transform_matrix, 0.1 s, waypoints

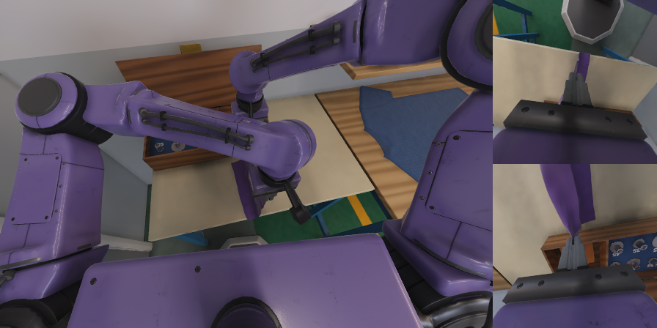R 469 -50 181, 0 0 -100, -12 99 0, 2. L 256 -76 196, 0 0 -100, -12 99 0, 2. Base. Head -6 60. Camera 116 -7 608, 49 -5 -87, -10 -100 0
right matrix: -0.993 -0.119 -0.003 0.469 -0.119 0.993 0.000 -0.050 0.003 0.000 -1.000 0.181; gripper: 0.002
left matrix: -0.993 -0.117 -0.001 0.256 -0.117 0.993 0.002 -0.076 0.001 0.002 -1.000 0.196; gripper: 0.002
base: 0.000 0.000 0.000
head: -0.098 1.050

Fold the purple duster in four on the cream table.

right matrix: -0.992 -0.126 -0.003 0.472 -0.126 0.992 0.000 -0.085 0.003 0.000 -1.000 0.150; gripper: 0.000
left matrix: -0.993 -0.118 -0.003 0.259 -0.118 0.993 0.002 -0.110 0.003 0.002 -1.000 0.166; gripper: 0.000
head: -0.111 1.047
